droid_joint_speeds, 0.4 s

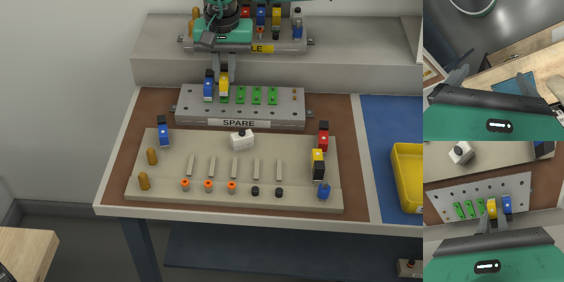R joints 86 39 -92 72 -92 85 -92, 716 -298 71, 0 0 -100, 82 58 0, 17. L joints 70 58 -51 117 -89 114 -125, 497 316 220, 0 0 -100, 0 100 0, 110. Torso joints 676. Base. Camera 226 255 636, 49 -50 -72, -75 -66 -5

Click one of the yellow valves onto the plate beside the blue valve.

[-0.01, 0.00, 0.00, 0.00, 0.00, -0.01, 0.01, 1.00, 0.00, 0.00, 0.00, 0.00, 0.00, 0.00, 0.00, 0.00, 0.000, 0.000, 0.000, 0.000]
